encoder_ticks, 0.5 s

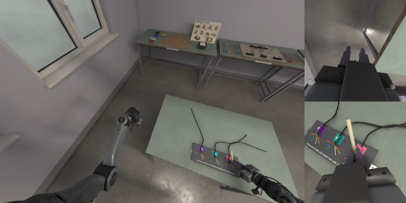R joints 26 69 -67 71 -14 24 52, 481 -481 51, 55 45 -71, 62 -78 -2, 8. L joints 13 -2 11 84 -35 -98 26, 498 253 67, 0 0 -100, 1 -100 0, 30. Torso joints 542. Base. Camera 229 24 866, 55 19 -81, 33 -94 0
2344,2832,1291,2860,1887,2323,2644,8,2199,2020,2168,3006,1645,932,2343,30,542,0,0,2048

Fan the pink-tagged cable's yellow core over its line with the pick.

2403,2807,1257,2789,1823,2399,2551,0,2201,2019,2167,3004,1645,932,2343,30,542,0,0,2048
